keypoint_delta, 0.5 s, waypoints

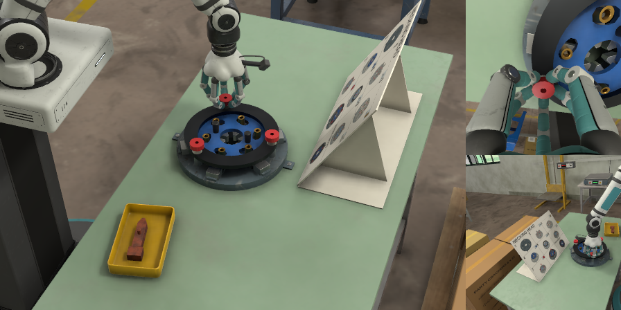R -43 1222 1521, 0 100 0, -91 0 -42, 27, tips 0 -22 145, 20 -7 145, 14 17 145, -12 18 145, -20 -6 145. Base. Camera 2108, -1 68 73, 100 2 0

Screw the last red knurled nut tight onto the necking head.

R498495501506500501499500495t500498500i502498500m501501500r500503500l499500500 B500500500
